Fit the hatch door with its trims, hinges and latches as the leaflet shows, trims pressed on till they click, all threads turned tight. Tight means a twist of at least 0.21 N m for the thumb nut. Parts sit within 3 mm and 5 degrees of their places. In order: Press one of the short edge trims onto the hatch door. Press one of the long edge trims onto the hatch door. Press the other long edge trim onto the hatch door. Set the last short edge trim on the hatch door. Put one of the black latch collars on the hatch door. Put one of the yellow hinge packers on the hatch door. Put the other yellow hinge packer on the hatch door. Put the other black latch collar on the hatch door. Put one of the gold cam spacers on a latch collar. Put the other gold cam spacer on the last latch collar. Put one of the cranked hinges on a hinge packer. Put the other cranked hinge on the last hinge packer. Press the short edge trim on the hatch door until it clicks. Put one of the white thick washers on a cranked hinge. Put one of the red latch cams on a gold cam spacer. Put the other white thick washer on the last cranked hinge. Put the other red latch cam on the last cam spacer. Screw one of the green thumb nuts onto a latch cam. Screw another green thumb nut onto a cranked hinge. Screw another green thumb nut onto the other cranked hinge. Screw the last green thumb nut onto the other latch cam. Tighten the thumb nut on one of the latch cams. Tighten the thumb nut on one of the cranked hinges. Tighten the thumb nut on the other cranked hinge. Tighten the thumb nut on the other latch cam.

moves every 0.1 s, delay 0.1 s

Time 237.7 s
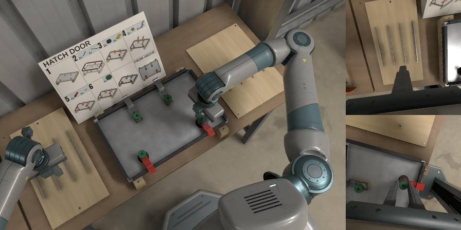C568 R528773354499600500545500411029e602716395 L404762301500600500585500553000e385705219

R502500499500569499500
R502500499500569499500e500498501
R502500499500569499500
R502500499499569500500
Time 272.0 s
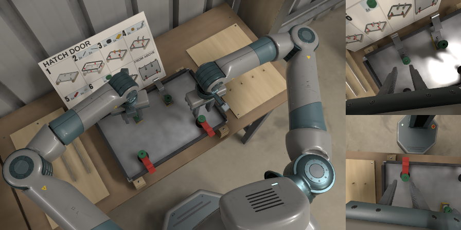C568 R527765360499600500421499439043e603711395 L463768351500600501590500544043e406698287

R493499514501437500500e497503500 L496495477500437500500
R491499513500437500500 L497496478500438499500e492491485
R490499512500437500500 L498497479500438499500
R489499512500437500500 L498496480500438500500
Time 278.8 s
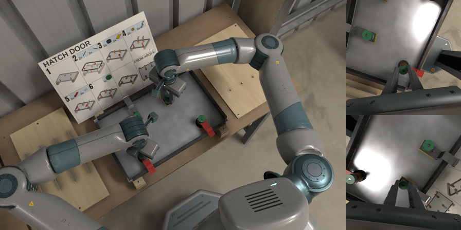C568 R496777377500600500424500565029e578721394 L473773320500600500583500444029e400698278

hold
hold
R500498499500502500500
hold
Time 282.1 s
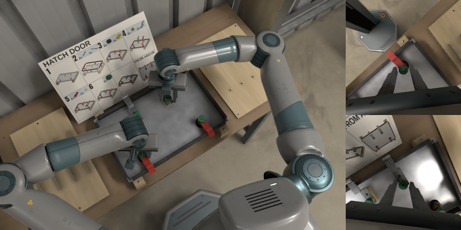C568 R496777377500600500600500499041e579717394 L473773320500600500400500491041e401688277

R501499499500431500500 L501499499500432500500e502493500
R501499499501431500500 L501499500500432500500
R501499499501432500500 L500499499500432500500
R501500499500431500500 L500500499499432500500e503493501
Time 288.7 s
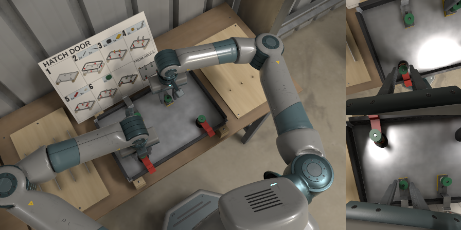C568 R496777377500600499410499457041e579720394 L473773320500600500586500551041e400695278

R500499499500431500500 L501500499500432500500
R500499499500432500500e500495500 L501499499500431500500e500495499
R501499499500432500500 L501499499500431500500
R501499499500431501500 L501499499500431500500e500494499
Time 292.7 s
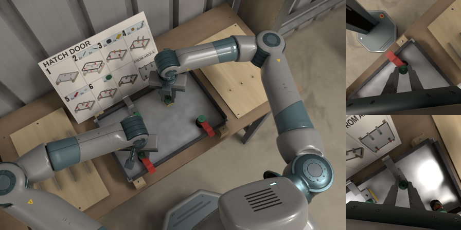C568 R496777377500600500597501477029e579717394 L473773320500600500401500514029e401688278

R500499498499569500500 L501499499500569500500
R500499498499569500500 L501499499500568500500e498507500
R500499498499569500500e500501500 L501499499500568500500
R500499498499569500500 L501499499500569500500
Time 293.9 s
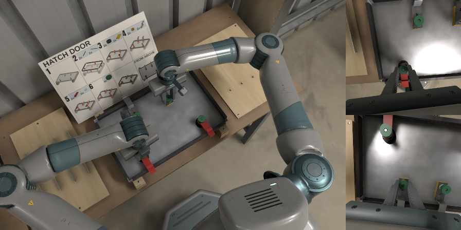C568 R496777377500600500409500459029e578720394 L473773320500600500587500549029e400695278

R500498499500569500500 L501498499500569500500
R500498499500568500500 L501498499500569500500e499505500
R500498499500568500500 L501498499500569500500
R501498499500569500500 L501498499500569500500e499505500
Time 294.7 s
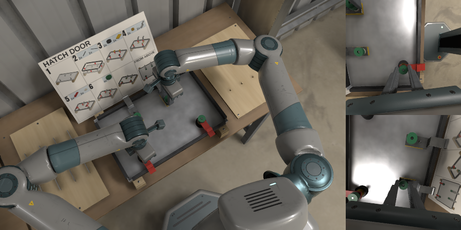C568 R496778377500600500446500584029e578722394 L473773320500600500562500421029e400698278

L501498499500501500500
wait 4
R501497499
hold
hold
R502497499500500500512 L501498499500500500512
hold
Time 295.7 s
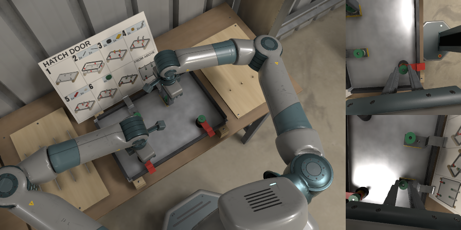C568 R496778377500600500447500585029e578723394 L473773320500600500560500420029e400698278

hold
hold
R500500499500488500500e499498500 L500500500500488500500
R500500499500467500500 L500500500500467500500
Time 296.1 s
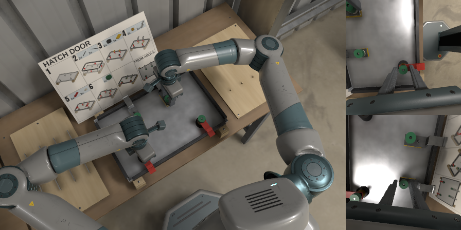C568 R496777377500600500445500583041e578722394 L473773320500600500563500422041e400698278

R500499499500449500500 L501499499500448500500e499497499
R501499499500439500500 L501499499500438500500
R501499499500436500500 L501499499500435500500e500494499
R501499499500435501500 L500500499500434500500
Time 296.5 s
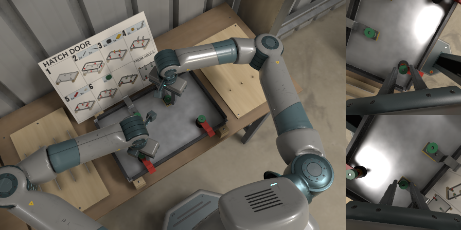C568 R496777377500600500405500532041e578721394 L473773320500600500598500478041e400697278

R501499499500434501500 L500499499500434500500
R500499499500434501500 L501499499500434500500e499497499
R500499499501434500500 L501499499500434500500
R500499499501435500500 L501499499500434500500e501494500
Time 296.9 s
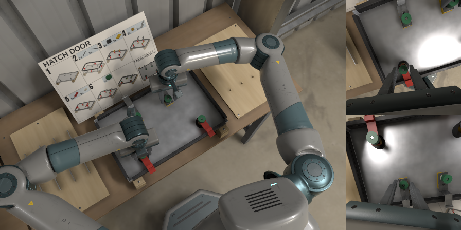C568 R496777377500600499407499464041e579720394 L473773320500600500589500546041e400696278

R500499499500435500500 L501499499500434500500
R501499499500435500500 L501499499500434500500e500494499
R501499499500435501500 L501499499500434500500
R501499499500435501500 L501500499500434500500
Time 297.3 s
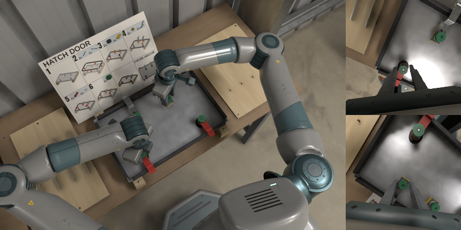C568 R496777377500600500460500409041e578719394 L473773320500600500530500595041e400694278

R501499499500435500500 L501500499500435500500e500494499
R501499499500435500500 L500499499500435500500
R500499499500435500500e498495500 L500499499500434500500
R500499499500434500500 L501499499500434500500
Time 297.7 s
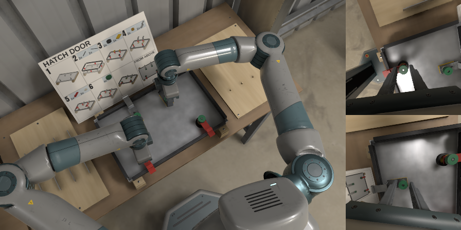C568 R496777377500600500536500407041e579719394 L473773320500600500453500588041e401691278

R500499500500434500500 L501500499500434500500
R500499499500434501500 L501499499500434500500e501496500
R501499499500435501500 L500499499500434500500
R501499499501435501500 L501499499500434500500e502493500
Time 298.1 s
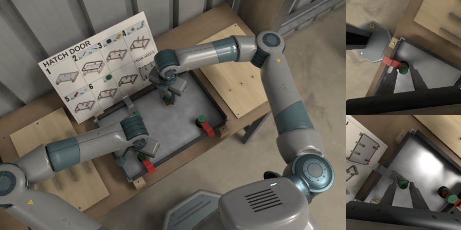C568 R496777377500600499592500460041e579717394 L473773320500600500404500528041e401690278

R501499499501435500500 L501499499500434500500
R501499500501435500500 L501499500500434500500
R501499500500435500500 L500499500500434500500e502494500
R501500499500435500500 L500500500500434501500
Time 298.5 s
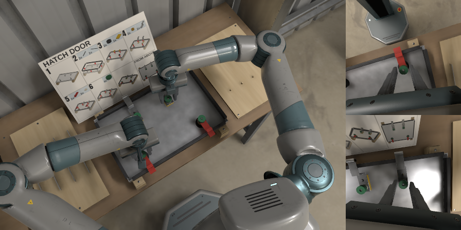C568 R496777377499600500589501545041e579717394 L473773320501600500418501443041e402687277

R501500499500435500500 L501499499500446501500
R501499499501435500500 L501499499500467500500
R500499499501446500500
R500499499500467500500
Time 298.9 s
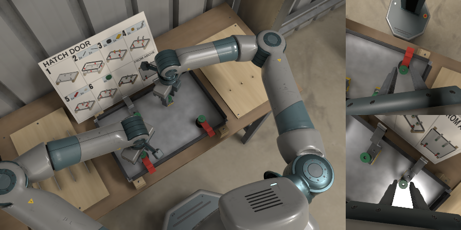C568 R496777377500600500534500594041e579716394 L473773320500600500454500411041e402686277

R500499499500486500500
hold
R501499499500500500460 L501500499500500500460
R501499499500500500500
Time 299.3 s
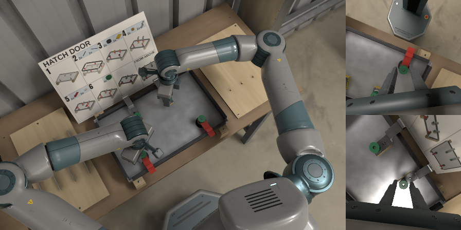C568 R496777377500600500522500598040e579717394 L473773320501600500454500411041e402686277

hold
hold
R500499499500512500500 L501499499500513500500
R500499499500534500500 L501499499500534500500e500503501
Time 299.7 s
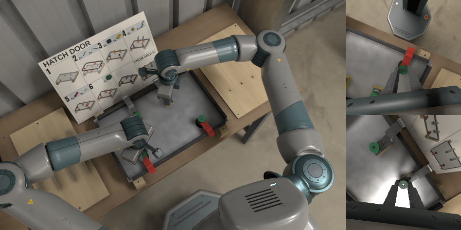C568 R496777377500600500525500597029e579717394 L473773320500600500452500413027e402686277

R500499499500553500500 L501499499500554500500
R501499499500563500500e500501500 L501499499500564500500
R501499499500566500500 L501499499501567500500
R501499499500567500500 L501499499501568500500e499506500
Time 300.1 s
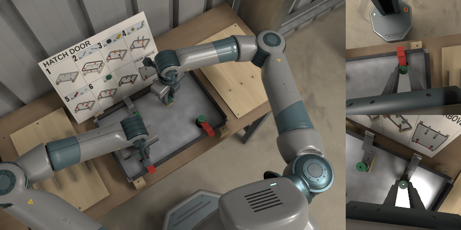C568 R496777377499600500580500560029e579717394 L473773320500600500407500464027e402688278

R501499499500568500500 L501499499501568500500
R501499499499568500500 L501499499500568500500
R501499499499567500500 L501499499500568500500e498507500
R501499499499567500500 L501499499500568500500
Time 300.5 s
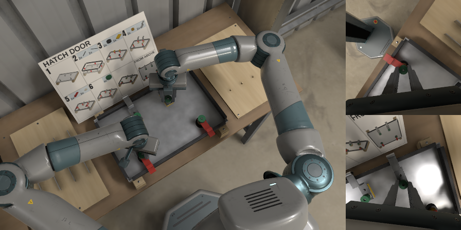C568 R496777377500600500598500483029e579718394 L473773320500600500410500543027e401690278

R501499499500567500500e500501500 L501499499500568500500
R501499499500568500500 L501499499500568500500
R502499499500567500500 L501499499500569500500e498507500
R502499499499567500500 L501499499500569499500
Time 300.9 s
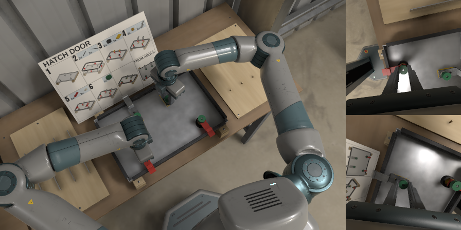C568 R496777377499600500555500417029e579718394 L473774320500600500470500595027e401692278

R502499499499567500500 L501499499500568499500e499505499
R502499499499568500500 L501499499500568500500
R502499499499568499500 L501499499500568500500
R502498499499567499500 L501499499500568500500e497507499
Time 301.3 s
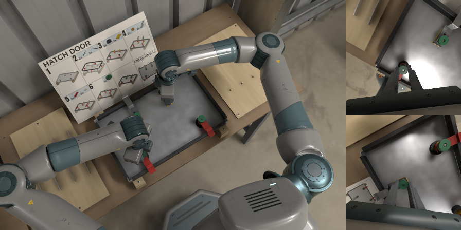C568 R496777377499600500488500401029e579719394 L473774320500600500540500591027e401693278

R502498498499567500500 L501499499500568500500
R502498498499567500500e500500500 L501499499500569500500
R502498498499568500500 L501499499500570500500
R502498498499568500500 L501499499500571500500e499506500
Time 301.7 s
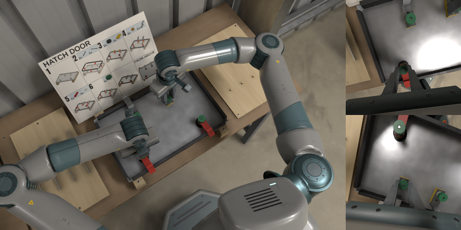C568 R496777377499600500414499448029e579720394 L473774320500600500597500525029e400696278

R501498499500568500500 L501499499500559500500
R501499500500567500500 L501499500500536500500
R501499500500556500500 L501499500500516500500
R501499500500535500500
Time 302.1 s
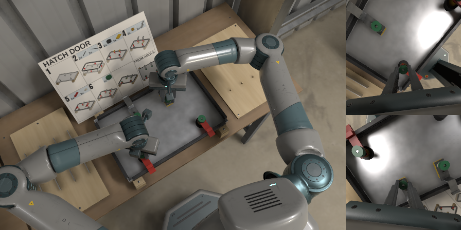C568 R496777377499600500402499522027e579721394 L473773320500600500597500474028e400697278

L501499499
hold
hold
hold
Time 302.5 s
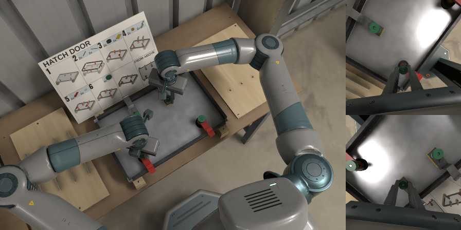C568 R496777377499600500406499534028e579721394 L473773320500600500596500472027e400697278

hold
hold
L501500499
hold
R502499499500502500500
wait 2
L501500499500516500500
L501500499500530499500e499503499
L501500499500529500500
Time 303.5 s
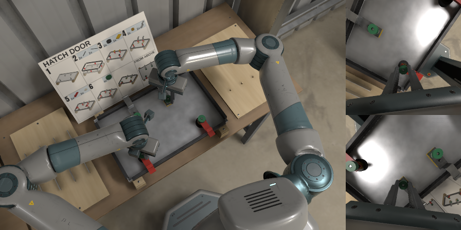C568 R496777377499600500406499535028e579721394 L473774320500600500592500460028e400697278

hold
hold
hold
hold
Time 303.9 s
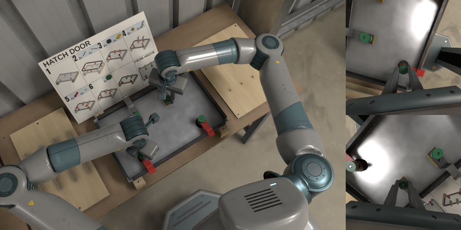C568 R496777377499600500406499535028e579721394 L473774320500600500585500447028e400697278

R501499499500501499512 L501500499501502500512
hold
hold
L501499500500501500500
hold
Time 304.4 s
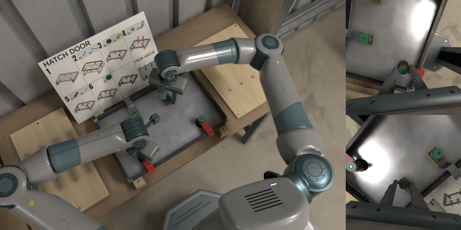C568 R496777377500600500407500536040e578721394 L473774320500600500584500446040e400697278

hold
L500499499
hold
hold
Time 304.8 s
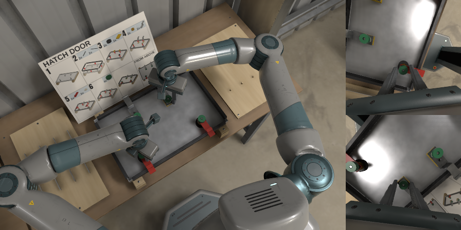C568 R496777377500600500407500536040e578721394 L473774320500600500584500446040e400697278

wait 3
R501500500
hold
hold
R504484499500498501500 L499485500500497500500
R509468500500494501508 L495470501500492500508
R523453502500483500500 L483455505500478500500
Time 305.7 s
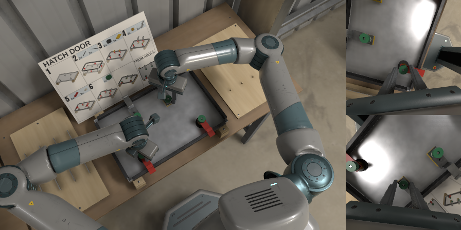C568 R496777377500600500406500535040e579720394 L473773320500600500584500446040e400697278

R538447504500472500509e533457504 L472449508500464500510e493469474
R550446506500463500500e547452502 L462448511500452500500e492468469
R557448507500459500503e555451499 L458452512500446500500e494471470
R558454506500458499500e554466496 L459460512500447500500e495478475
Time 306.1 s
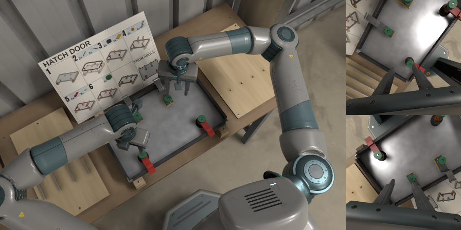C568 R509757379499600500400499502060e594703395 L462755323500600500599500488058e397684267

R555461506500460499500e551472494 L462469512500452501500e497483480
R547473505500465499500e544478492 L468480510500460501500
R537484504500472499500e536486493 L475489507500469501503
R523492502500482499500e521495496 L485495504500481500500
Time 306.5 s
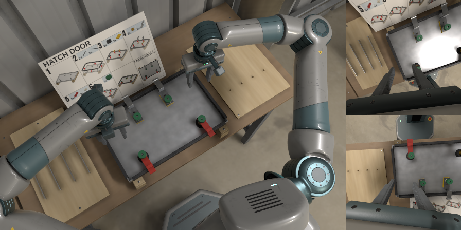C568 R526746381499600501408500461060e608696393 L451745327500600500592500539058e396680262

hold
R503498499
hold
hold
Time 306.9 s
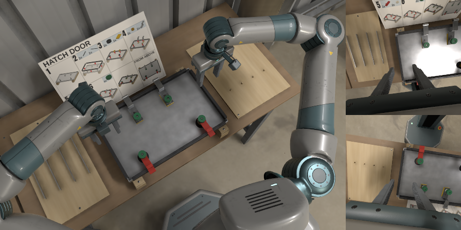C568 R531744382500600501416500447060e614694392 L447744328500600500584500554061e396679260

hold
hold
hold
hold
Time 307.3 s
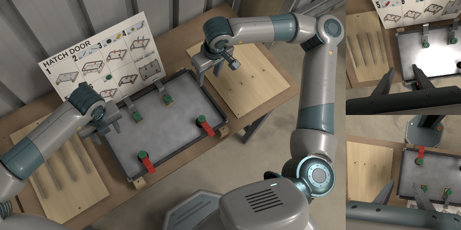C568 R531744381500600500415500447060e614694392 L447744328500600500585500553061e396679260

hold
hold
hold
hold
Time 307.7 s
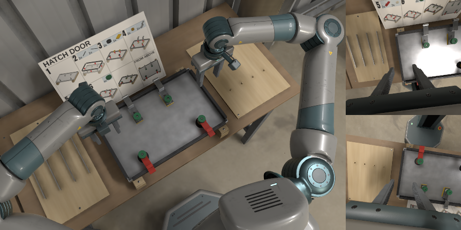C568 R531744382500600500415500447060e614694392 L447744328500600500585500553061e396679260

done
